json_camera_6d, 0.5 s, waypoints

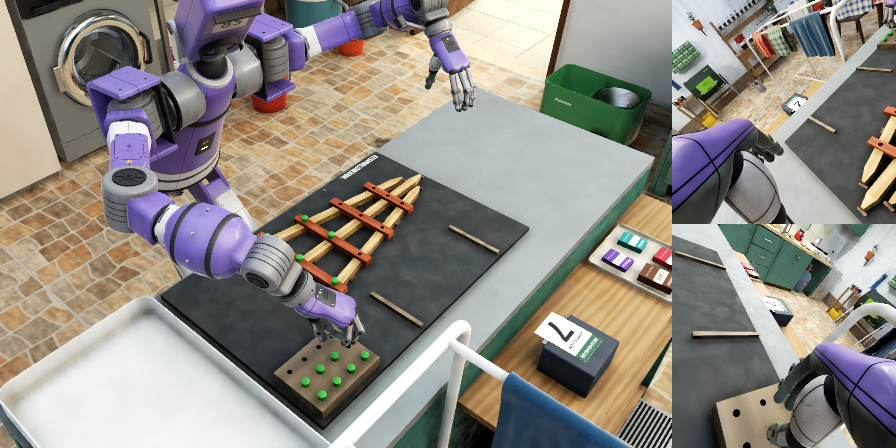R -3 202 1182, 1 76 65, 100 3 -4, 23, tips 15 28 124, 23 65 125, 6 66 125, -10 40 66. L 254 -302 1539, 0 76 65, -54 -55 64, 96, tips 15 12 123, 21 -106 124, 4 -106 125, -13 -107 122. Base. Camera 1007, 0 -76 -65
{"right": {"position": [-0.003, 0.202, 1.182], "rotation": [0.050, -0.654, 0.755, 0.999, 0.028, -0.041], "gripper": 0.023, "thumb": [0.015, 0.028, 0.124], "index": [0.023, 0.065, 0.125], "middle": [0.006, 0.066, 0.125], "ring": [-0.010, 0.040, 0.066]}, "left": {"position": [0.254, -0.302, 1.539], "rotation": [-0.841, 0.355, -0.409, -0.542, -0.548, 0.637], "gripper": 0.096, "thumb": [0.015, 0.012, 0.123], "index": [0.021, -0.106, 0.124], "middle": [0.004, -0.106, 0.125], "ring": [-0.013, -0.107, 0.122]}, "base": [0.000, 0.000, 0.000]}

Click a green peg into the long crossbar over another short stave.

{"right": {"position": [-0.002, 0.233, 1.190], "rotation": [0.081, -0.650, 0.756, 0.997, 0.052, -0.062], "gripper": 0.022, "thumb": [0.015, 0.027, 0.124], "index": [0.023, 0.065, 0.125], "middle": [0.006, 0.066, 0.125], "ring": [-0.010, 0.040, 0.065]}, "left": {"position": [0.254, -0.302, 1.539], "rotation": [-0.841, 0.355, -0.410, -0.542, -0.549, 0.637], "gripper": 0.096, "thumb": [0.015, 0.012, 0.123], "index": [0.021, -0.106, 0.124], "middle": [0.004, -0.106, 0.125], "ring": [-0.013, -0.107, 0.122]}, "base": [0.000, 0.000, 0.000]}
